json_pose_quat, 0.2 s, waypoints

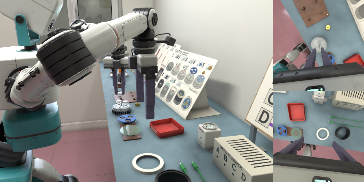R 379 -326 971, 0 0 -100, -20 -98 0, 128. L 427 78 891, 1 1 -100, 86 -51 0, 23. Base. Camera 103 -953 1243, 35 88 -31, 93 -38 -2
{"right": {"position": [0.379, -0.326, 0.971], "rotation": [0.001, -0.995, 0.098, -0.001], "gripper": 0.128}, "left": {"position": [0.427, 0.078, 0.891], "rotation": [0.002, -0.868, -0.497, -0.006], "gripper": 0.023}, "base": [0.000, 0.000, 0.000]}

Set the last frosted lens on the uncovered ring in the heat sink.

{"right": {"rotation": [0.000, -0.996, 0.093, 0.000]}, "left": {"position": [0.419, 0.066, 0.882], "rotation": [-0.001, -0.868, -0.497, -0.001], "gripper": 0.018}}
